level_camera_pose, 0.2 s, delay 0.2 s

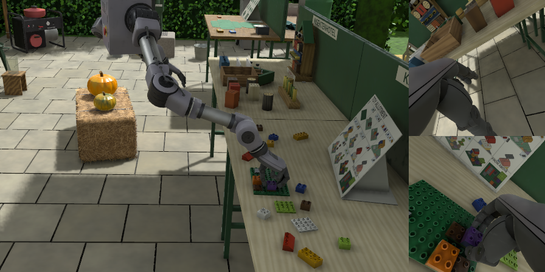R 273 785 1386, 0 100 1, 100 0 -1, 34, tips 14 21 124, 23 70 125, 5 70 124, -12 42 56, -28 39 51. L -144 793 2508, 0 100 0, -95 0 -31, 96, tips 15 12 123, 26 -105 124, 5 -106 125, -16 -106 122, -40 -102 103. Base. Camera 819, 2 40 91, 100 -4 0
R568696597500600501600500499034t500500500i500500500m500500500r500500500l500500500 L464698877500600500405500469096t500500500i500500500m500500500r500500500l500500500 B500500500

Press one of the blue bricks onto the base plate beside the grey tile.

R569689603501600501600500494038t501499500i500503500m500503501r500499508l500499507
